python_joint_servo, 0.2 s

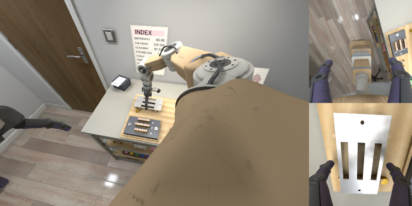R joints 67 53 -103 55 -56 6 -13, 370 -530 49, 0 0 -100, -31 95 0, 123, tips 0 -70 146, 0 70 147. L joints 131 -12 -108 80 -70 44 -87, 347 -2 409, 0 0 -100, 0 -100 0, 126, tips 0 75 146, 0 -74 147. Torso joints 652. Base. Head -60 50. Camera 54 -71 697, 32 -56 -77, -87 -50 0
right.servo_j([1.175, 0.928, -1.797, 0.963, -0.986, 0.099, -0.224])
right.gripper.move(0.123)
right.move_thumb(0.000, -0.070, 0.146)
right.move_index(0.000, 0.070, 0.147)
left.servo_j([2.294, -0.207, -1.884, 1.394, -1.226, 0.773, -1.517])
left.gripper.move(0.126)
left.move_thumb(0.000, 0.075, 0.146)
left.move_index(0.000, -0.074, 0.147)
torso.move(0.652)
base.move(0.000, 0.000, 0.000)
head.move(-1.047, 0.871)

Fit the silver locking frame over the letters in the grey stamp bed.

right.servo_j([1.158, 0.912, -1.799, 0.935, -0.969, 0.106, -0.229])
head.move(-1.045, 0.871)
